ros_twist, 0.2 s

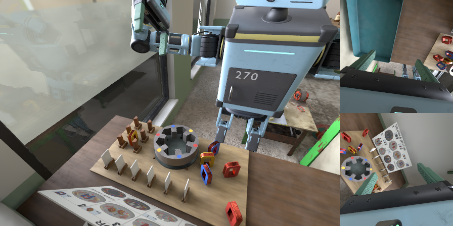R 419 -342 1358, 72 20 -66, 69 -18 70, 110. L 530 371 1229, 0 0 -100, 0 -100 0, 110. Base. Camera 840 -101 1474, -71 -33 -63, -39 92 -5

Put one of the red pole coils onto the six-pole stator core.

right_twist: {linear: {x: 0.138, y: 0.197, z: -0.177}, angular: {x: -0.11, y: 0.56, z: 0.40}}
right_gripper: {position: 0.110}
left_twist: {linear: {x: 0.000, y: 0.000, z: 0.000}, angular: {x: 0.00, y: 0.00, z: 0.00}}
left_gripper: {position: 0.110}
cmd_vel: {linear: {x: 0.000, y: 0.000}, angular: {z: 0.00}}
